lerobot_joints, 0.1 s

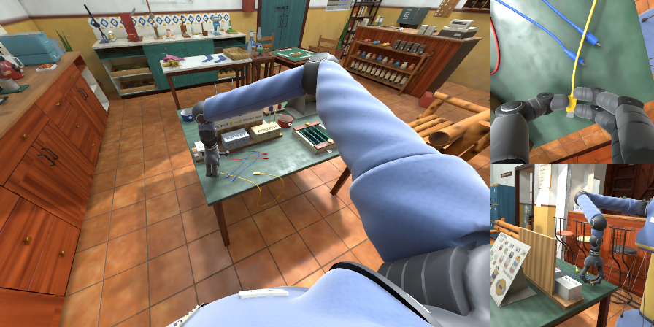R joints 95 19 -112 96 -70 3 7, 752 -7 28, -1 0 -100, -94 33 1, 6, tips 0 -16 158, 15 11 159, -15 14 160. Torso joints 656. Base. Camera 136 -23 713, 67 -17 -72, -24 -97 0
{"j1.pos": 95.3, "j2.pos": 18.8, "j3.pos": -111.9, "j4.pos": 96.3, "j5.pos": -69.6, "j6.pos": 3.0, "j7.pos": 6.5, "grip.pos": 4, "thumb_x.pos": 0.0, "thumb_y.pos": -16.2, "thumb_z.pos": 157.8, "index_x.pos": 15.2, "index_y.pos": 10.7, "index_z.pos": 159.4, "middle_x.pos": -15.2, "middle_y.pos": 14.1, "middle_z.pos": 160.0, "t1.pos": 656.0, "forward.pos": 0.0, "left.pos": 0.0, "turn_left.pos": 0.0}

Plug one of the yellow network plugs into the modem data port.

{"j1.pos": 95.3, "j2.pos": 18.8, "j3.pos": -111.9, "j4.pos": 96.4, "j5.pos": -69.6, "j6.pos": 3.0, "j7.pos": 6.6, "grip.pos": 0, "thumb_x.pos": 0.0, "thumb_y.pos": 2.2, "thumb_z.pos": 145.4, "index_x.pos": 15.2, "index_y.pos": -4.3, "index_z.pos": 150.2, "middle_x.pos": -15.2, "middle_y.pos": -3.9, "middle_z.pos": 150.6, "t1.pos": 655.9, "forward.pos": 0.0, "left.pos": 0.1, "turn_left.pos": 0.0}
